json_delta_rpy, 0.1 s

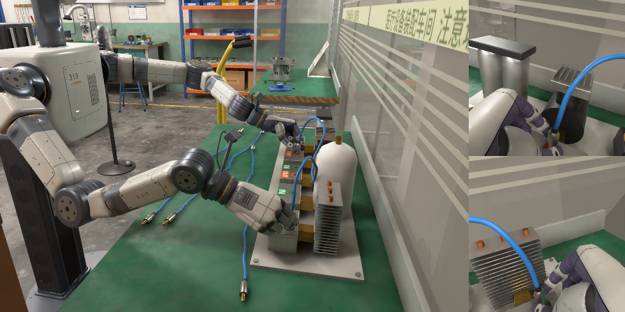R 781 -311 878, 52 50 -70, 77 -62 13, 5, tips 17 33 124, 16 61 126, 6 45 63, -10 43 56, -22 42 51. L 777 112 875, 53 -48 -70, -75 -64 -13, 4, tips 18 -34 124, 16 -61 126, 7 -45 62, -10 -43 55, -22 -42 51. Base. Camera 808 -936 1278, -20 90 -38, 98 22 0

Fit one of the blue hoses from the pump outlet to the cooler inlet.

{"right": {"position": {"x": 0.7, "y": 0.6, "z": 3.4}, "rotation": {"roll": 0.2, "pitch": 0.4, "yaw": -0.7}, "grip": 0.09}, "left": {"position": {"x": 0.9, "y": 0.2, "z": 3.6}, "rotation": {"roll": -0.2, "pitch": 0.2, "yaw": 0.6}, "grip": 0.09}}
